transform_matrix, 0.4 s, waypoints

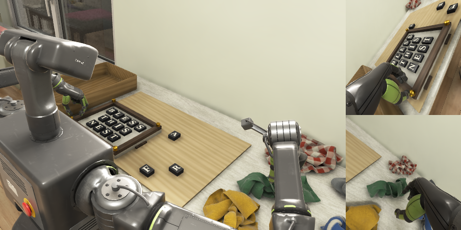R 479 -386 158, 0 0 -100, 100 -2 0, 30, tips 15 16 124, 15 78 126, 6 43 74, -10 40 66, -22 39 59. L 332 425 70, -1 3 -100, -86 50 2, 24, tips 14 -27 124, 24 -66 125, 6 -66 126, -10 -41 66, -21 -39 59. Base. Camera -211 -552 724, 66 54 -52, 66 -75 5
right matrix: 0.018 1.000 -0.001 0.479 1.000 -0.018 0.003 -0.386 0.003 -0.001 -1.000 0.158; gripper: 0.030; thumb: 0.015 0.016 0.124; index: 0.015 0.078 0.126; middle: 0.006 0.043 0.074; ring: -0.010 0.040 0.066; little: -0.022 0.039 0.059
left matrix: -0.503 -0.864 -0.006 0.332 -0.864 0.502 0.028 0.425 -0.021 0.019 -1.000 0.070; gripper: 0.024; thumb: 0.014 -0.027 0.124; index: 0.024 -0.066 0.125; middle: 0.006 -0.066 0.126; ring: -0.010 -0.041 0.066; little: -0.021 -0.039 0.059
base: 0.000 0.000 0.000

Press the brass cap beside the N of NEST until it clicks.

right matrix: 0.018 1.000 -0.003 0.481 1.000 -0.018 0.001 -0.383 0.001 -0.003 -1.000 0.158; gripper: 0.047; thumb: 0.015 0.004 0.124; index: 0.015 0.089 0.126; little: -0.021 0.039 0.060
left matrix: -0.505 -0.863 -0.002 0.323 -0.863 0.505 0.014 0.426 -0.011 0.009 -1.000 0.085; gripper: 0.072; thumb: 0.018 -0.001 0.124; index: 0.024 -0.089 0.125; middle: 0.006 -0.089 0.126
